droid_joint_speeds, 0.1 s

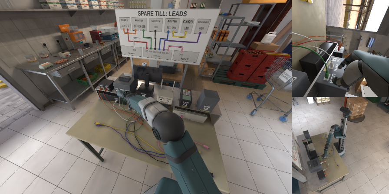R joints -62 48 72 -9 -61, 456 709 231, 76 32 -56, -29 94 14, 18, tips 15 24 124, 15 70 125, 6 43 74. Torso joints 657. Base. Head 32 42. Camera 11 218 766, 63 40 -67, 54 -84 0

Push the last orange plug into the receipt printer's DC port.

[-0.06, -0.17, 0.28, -0.12, 0.00, 0.82, -0.003, 0.021, 0.007, 0.000, 0.000, 0.000, 0.000, 0.000, 0.000, 0.001, 0.000, 0.000, 0.00, 0.00, 0.00]
